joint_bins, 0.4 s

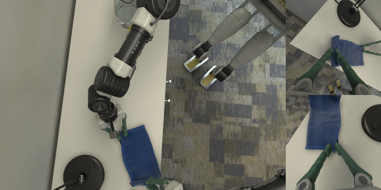R joints 127 -2 -128 28 -32 49 74, 841 -27 21, 18 53 -83, 97 -21 8, 13. L joints 129 20 -107 45 -48 26 109, 871 194 65, 38 -44 -81, -39 -88 29, 4. Torso joints 371. Camera 741 -12 859, -9 -10 -99, -76 65 1

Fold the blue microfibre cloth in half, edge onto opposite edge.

136 149 150 179 124 77 117 26 128 128 128 128 128 128 128 5 128
